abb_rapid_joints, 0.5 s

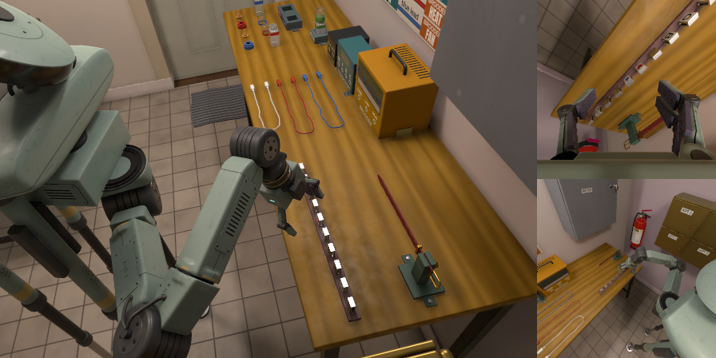R joints 67 94 -58 131 -80 98 -84, 615 10 968, 32 11 -94, 45 85 26, 94. Torso joints 597. Base. Camera 657 -500 1662, -14 65 -75, 99 11 -9
MoveAbsJ [67.0,93.8,-58.0,131.2,-80.0,97.5,-84.2], vmax, fine, tool0;
g_MoveTo 93.7;
Set_torso [596.8];
Set_base [0.0,0.0,0.0];

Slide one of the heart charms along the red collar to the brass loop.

MoveAbsJ [40.5,114.2,-82.5,116.7,-79.8,106.2,-36.0], vmax, fine, tool0;
g_MoveTo 30.8;
Set_base [-0.1,0.0,0.0];
